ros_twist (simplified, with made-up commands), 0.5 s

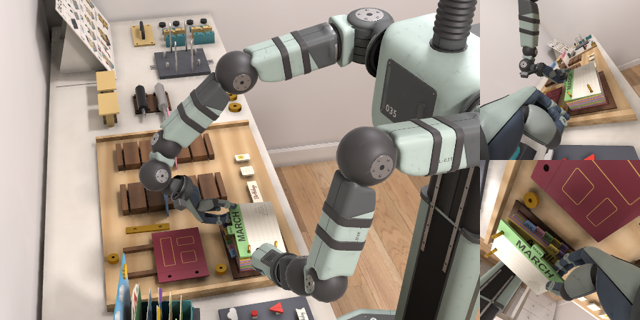R 408 -206 81, -92 37 -10, 4 -15 -99, 14, tips 12 26 105, 20 53 106, 5 52 105, -8 34 52. L 423 13 101, -21 -32 -92, -30 92 -25, 0, tips 18 -37 68, 14 -41 105, 5 -36 63, -8 -34 56. Base. Camera 905 812 1087, -36 -71 -60, -89 45 1

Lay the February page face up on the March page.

right_twist: {linear: {x: 0.011, y: -0.071, z: 0.050}, angular: {x: -0.17, y: -0.62, z: 0.03}}
right_gripper: {position: 0.018}
right_thumb: {thumb_x: 0.000, thumb_y: -0.003, thumb_z: 0.000}
right_index: {index_x: 0.000, index_y: 0.004, index_z: -0.002}
right_middle: {middle_x: 0.000, middle_y: 0.005, middle_z: 0.000}
right_ring: {ring_x: 0.000, ring_y: 0.000, ring_z: 0.002}
left_twist: {linear: {x: 0.000, y: 0.000, z: 0.000}, angular: {x: 0.00, y: 0.00, z: 0.00}}
left_gripper: {position: 0.000}
left_thumb: {thumb_x: 0.000, thumb_y: 0.000, thumb_z: 0.000}
left_index: {index_x: 0.000, index_y: 0.000, index_z: 0.000}
left_middle: {middle_x: 0.000, middle_y: 0.000, middle_z: 0.000}
left_ring: {ring_x: 0.000, ring_y: 0.000, ring_z: 0.000}
cmd_vel: {linear: {x: 0.000, y: 0.000}, angular: {z: 0.000}}
